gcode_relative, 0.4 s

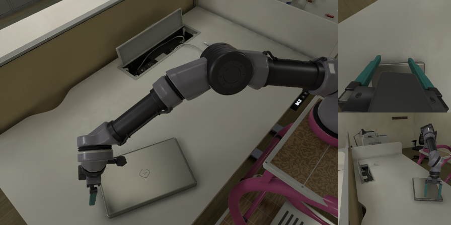R 702 591 72, 16 22 -96, 83 -56 1, 80. Camera 267 671 922, 43 -45 -79, -74 -68 -2

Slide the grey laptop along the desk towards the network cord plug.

G91 G1 X-12.6 Y13.6 Z-5.0 A-2.9 B2.3 C6.3 S80.0
